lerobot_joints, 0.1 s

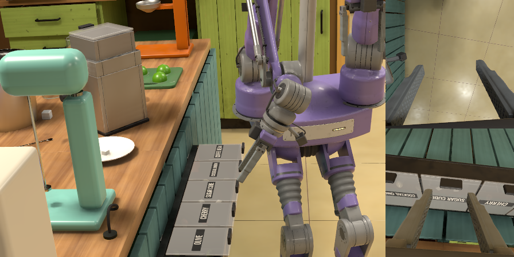R joints 3 22 122 -32 88 104, 421 -328 836, -13 -53 -84, 97 -24 0, 53. L joints -25 10 66 -4 82 26, 414 -15 1123, 0 0 -100, 0 100 0, 80. Torso joints 255. Camera 1873 -580 1571, -92 9 -38, 12 99 -8
{"right_j1.pos": 3.0, "right_j2.pos": 22.0, "right_j3.pos": 121.6, "right_j4.pos": -31.8, "right_j5.pos": 88.2, "right_j6.pos": 104.0, "right_grip.pos": 67, "left_j1.pos": -25.3, "left_j2.pos": 10.1, "left_j3.pos": 66.0, "left_j4.pos": -4.0, "left_j5.pos": 81.6, "left_j6.pos": 25.6, "left_grip.pos": 100, "t1.pos": 254.7}

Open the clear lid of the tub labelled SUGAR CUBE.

{"right_j1.pos": 3.0, "right_j2.pos": 22.7, "right_j3.pos": 121.6, "right_j4.pos": -31.5, "right_j5.pos": 88.6, "right_j6.pos": 105.1, "right_grip.pos": 67, "left_j1.pos": -25.3, "left_j2.pos": 10.1, "left_j3.pos": 66.0, "left_j4.pos": -4.0, "left_j5.pos": 81.7, "left_j6.pos": 25.6, "left_grip.pos": 100, "t1.pos": 254.7}
